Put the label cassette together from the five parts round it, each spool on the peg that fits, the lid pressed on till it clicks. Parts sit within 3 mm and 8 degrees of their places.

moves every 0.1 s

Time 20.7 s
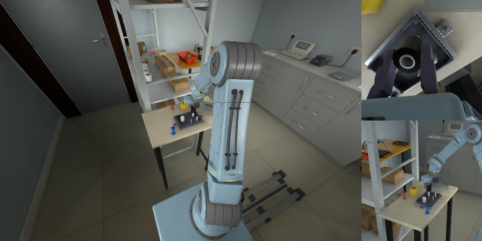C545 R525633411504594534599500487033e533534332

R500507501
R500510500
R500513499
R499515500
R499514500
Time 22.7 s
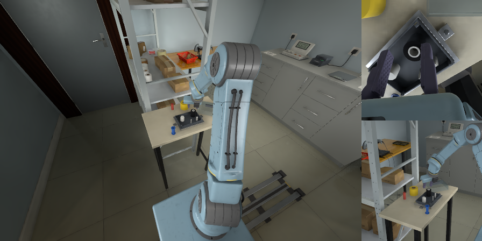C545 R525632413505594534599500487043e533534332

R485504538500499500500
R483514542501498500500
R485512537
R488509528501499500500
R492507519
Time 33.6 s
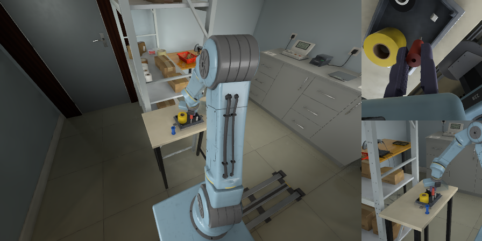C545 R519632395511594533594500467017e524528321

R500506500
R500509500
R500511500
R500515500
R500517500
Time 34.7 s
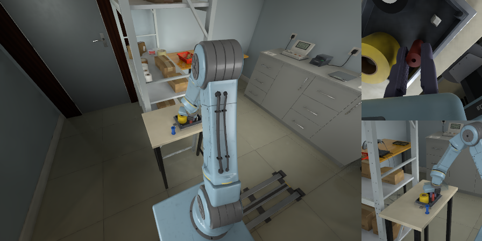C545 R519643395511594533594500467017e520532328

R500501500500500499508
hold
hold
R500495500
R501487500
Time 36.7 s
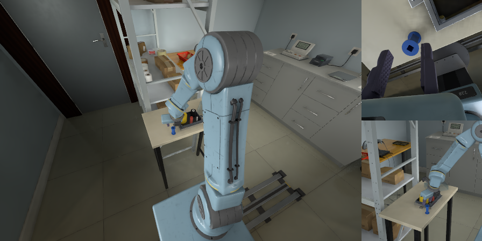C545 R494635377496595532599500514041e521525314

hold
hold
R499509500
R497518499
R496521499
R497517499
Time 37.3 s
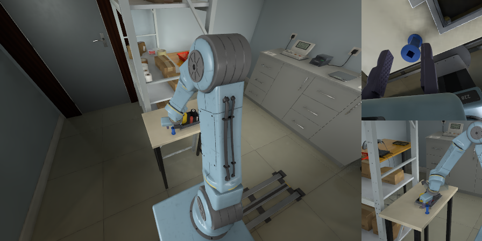C545 R493641377496595531599500514041e517527317

R499511500
hold
hold
R500500500500500500460
R500500500
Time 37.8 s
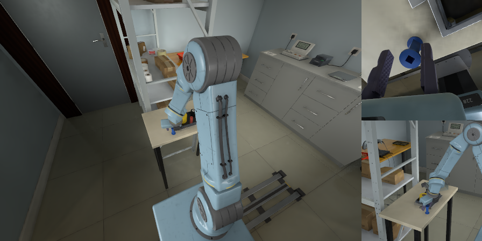C545 R493644377496595532599500514037e515529319

hold
hold
hold
hold
R502492501500501500500
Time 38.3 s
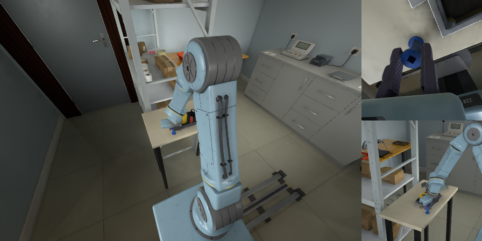C545 R493644377496595532599500514025e515529319

R506483504500503500500
R514473509500506500500
R521468514500509500500
R528469517500512500500
R532473520500514500500
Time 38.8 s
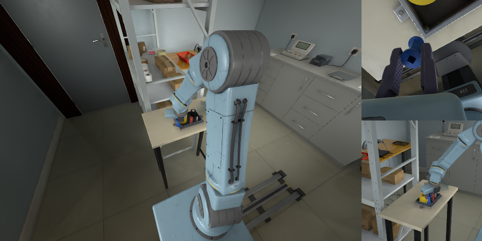C545 R502630382500595532600500501025e524525313

R534483522500515500500
R537491524500516499500
R538497524500516499500
R538501523500516500500
R535505521500515500500
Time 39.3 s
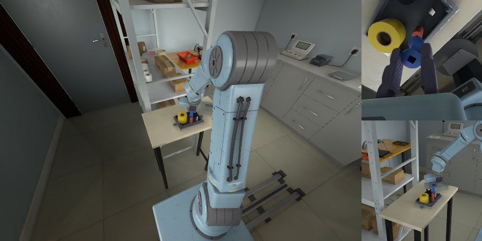C545 R522625395509595530596500471025e529526317

R528509518500512499500e500508518
R517513511500507499500e497507515
R506514504500503500500
R502510500
hold
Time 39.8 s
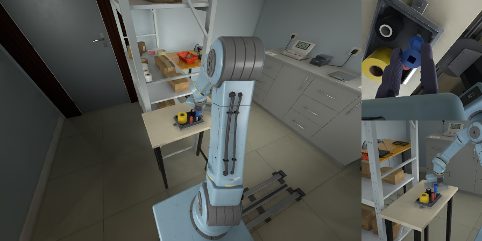C545 R530631400513595528591499459025e529530324

hold
hold
R499502501500498500500
R498504501500496500500
R499506501
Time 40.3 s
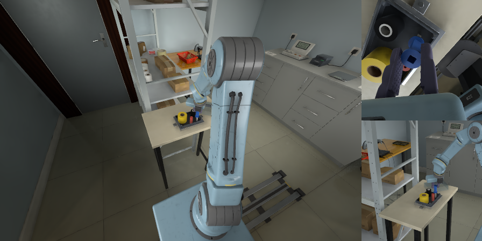C545 R530632400512595529593499463025e529530324

R500508500500499500500
R500512500
R500514500
R500514500
R500513500
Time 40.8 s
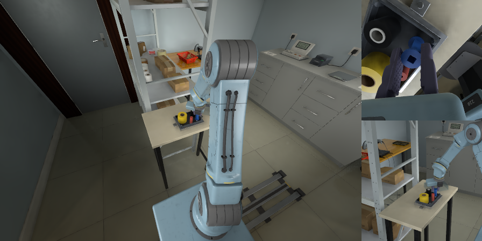C545 R530639400512595529593499463025e528532328

R499511500
R499507500
R500504500
hold
hold
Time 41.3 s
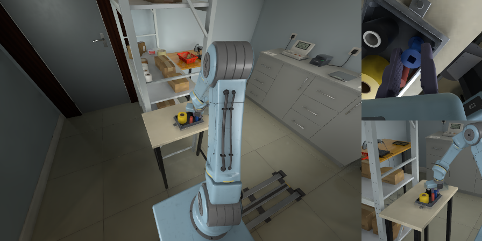C545 R530642400512595529593499463025e528533331

R500501500500500500510
R500501500500500500509
hold
hold
R500495500
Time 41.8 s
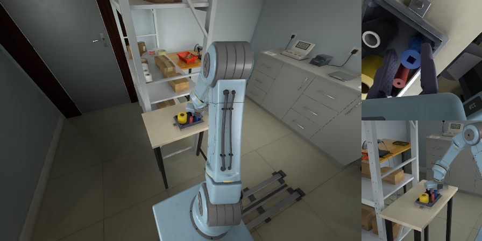C545 R530642400512595529593499463034e528533331

R502487500
R506479502
R510474507
R519479516501499500539
R529493525501498500500
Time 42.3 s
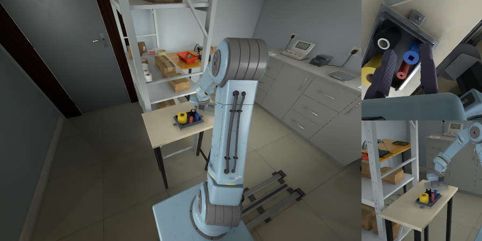C545 R536631405512595530593500464040e532531326

R535505531501498500500
R537509532501498500500
R536508531502498499500
R533507529502498499500e526517519
R527505524e528516514
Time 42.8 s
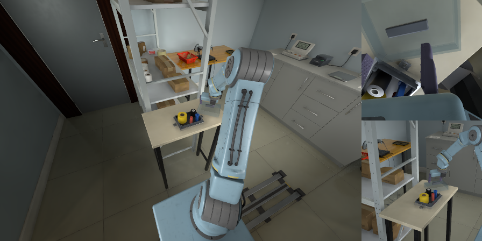C545 R555635421512594532595499467072e545539337

R520504516501499500500e522512509
R511502510
hold
hold
hold
hold
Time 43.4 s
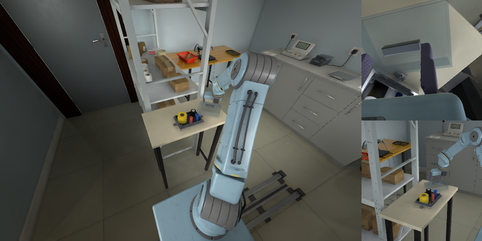C545 R559636424511594533595500468072e551543340

R499507500
R499513500
R498515500
R498512500
R498507500
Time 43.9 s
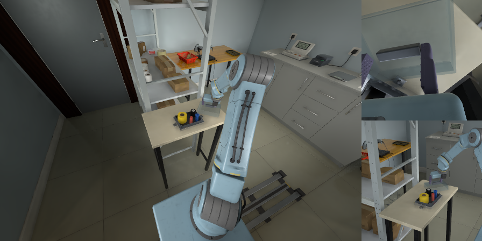C545 R558641425511594533595500468072e551545343

R500503500
hold
R500500500500500500460
R500500500500500500460
R500500500500500500460
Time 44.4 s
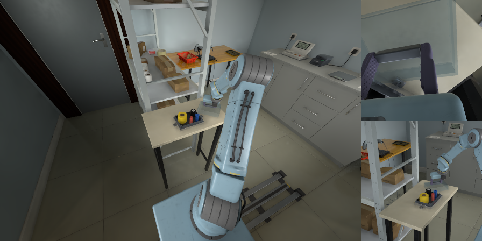C545 R558642424511594533595500468060e551545343

R500500500500500500460
R500500500500500500490
R500500500500500500490
R500500500500500500490
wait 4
R500491500
R500481500
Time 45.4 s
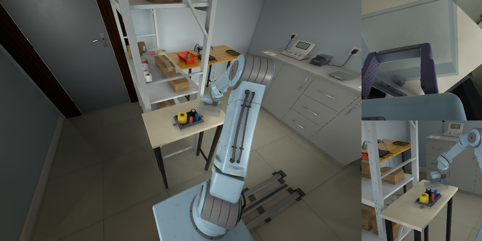C545 R558639424512594533595499468059e551545342

R499468500
R496462499500498501500e506487482
R488467494500492501500e510488480
R480477489500487500500e511490481
R474489487500484500500e510493485
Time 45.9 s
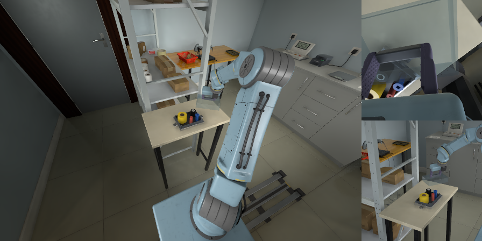C545 R552624421507594534598500482059e554538333

R475496487500484500500e510495489
R475500487500484500500e511498491
R474500487500484500500e512499492
R475500487500484500500e513500494
R475500487499484501500e518504496
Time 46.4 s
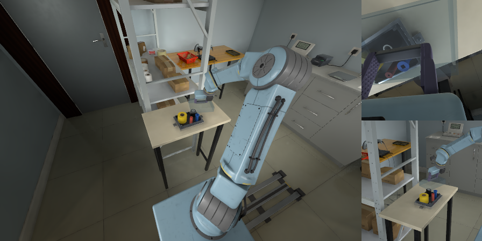C545 R538624414497594535599499512059e560537328

R474500486499483501500e523508498
R474500486500484500500e524510500
R472501485500486500500e516507501
R470503484500488501500e506504501
R475504487500492500500e503503502
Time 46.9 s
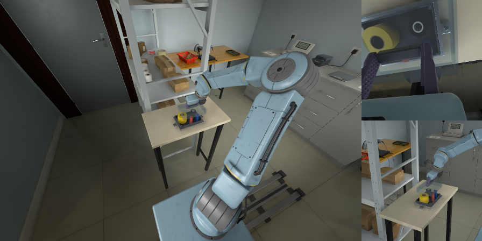C545 R523625406487594532592499538059e568540328

R484504491500497500500e503504504
R492502495e503503503
R497501498e501501501
hold
hold
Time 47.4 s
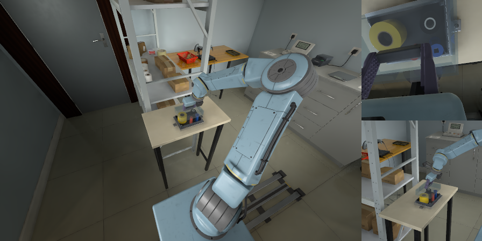C545 R520626404487594532592499539059e569541329

R500505500
R500510500
R500514500
R499515500
R499513500
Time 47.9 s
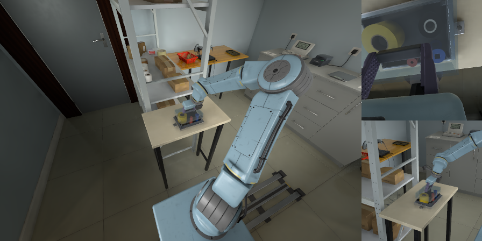C545 R519632404487594532592499539059e569543331

R500509500
R501506499
R500506500
R499506500
R500506500
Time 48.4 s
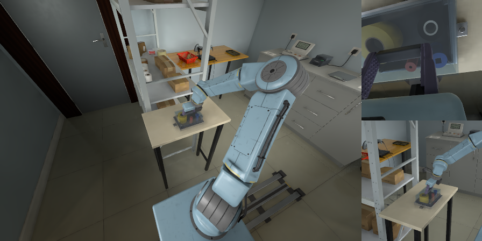C545 R519635404487594532592499539059e568544334

R500508500
R500511500
hold
hold
R500505500
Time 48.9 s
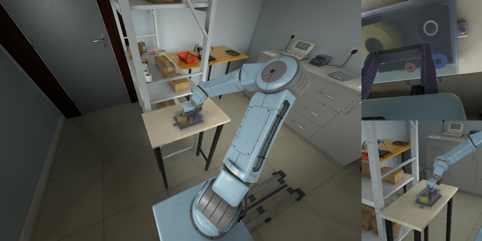C545 R519636405486593533592500539059e569544334

R500501500499500499500
R500497500
R500495500
R500495500
hold
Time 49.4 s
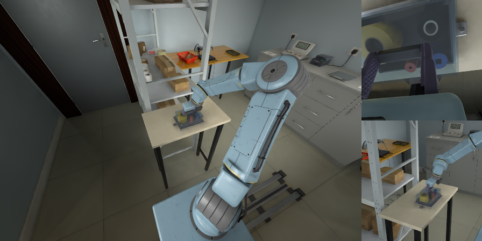C545 R520634404487594532592499539059e568544333

R500498500
hold
hold
R500500500
R500502500
R500504500500500500510
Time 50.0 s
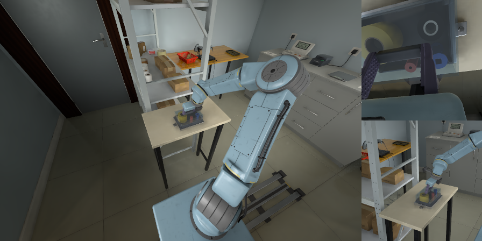C545 R520635404487594532592499539059e568544333

R500503500500500500508
hold
hold
R500500500500500500505
R501493500
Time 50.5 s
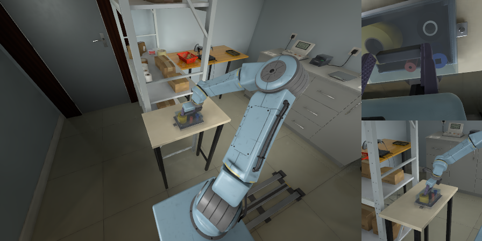C545 R520635404487594532592499539070e568544333

R502483500
R504472496
R505465491
R507466483e509487471
R508472478e516492471
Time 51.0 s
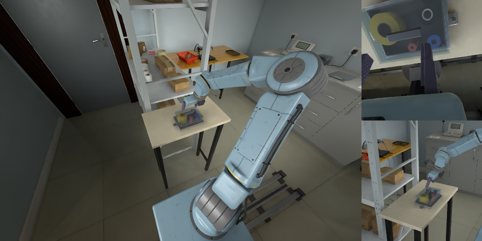C545 R522621400487594532592499539072e570538323

R507480480e518498478
R505486486e516501486
R503494494
hold
hold
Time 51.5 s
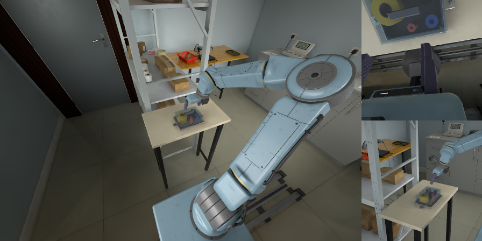C545 R524614394487594532592499539072e576538316

hold
R500500500
hold
hold
hold
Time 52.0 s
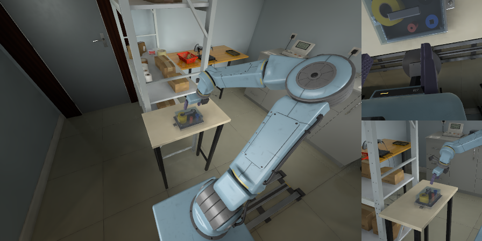C545 R524614394487594532592499539072e576538316

hold
hold
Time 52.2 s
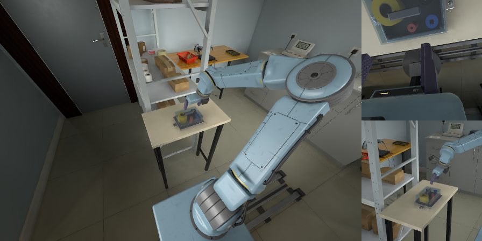C545 R524614394487594532592499539072e576538316

hold
hold
hold
hold
hold
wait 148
done
